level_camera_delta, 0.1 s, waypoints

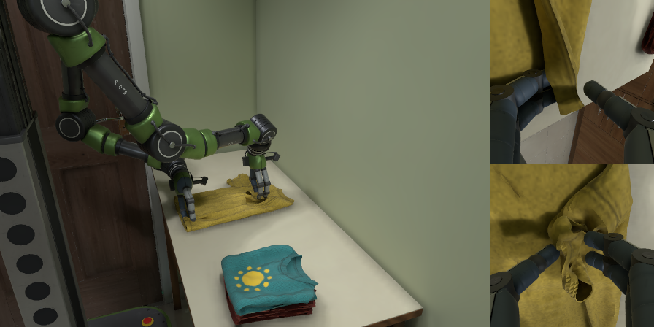R 36 609 1154, 9 98 -20, 38 -22 -90, 25, tips 0 -22 145, 12 20 147, -12 20 146. L -178 617 1011, 27 71 -65, 27 -70 -66, 22, tips 0 21 146, 12 -19 147, -12 -19 146. Base. Camera 649, -1 40 92, 100 2 0

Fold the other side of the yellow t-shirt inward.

R500500502516500507511t500494500i500506500m500506500 L496496506502500500506t500503500i500498500m500497500 B500500500
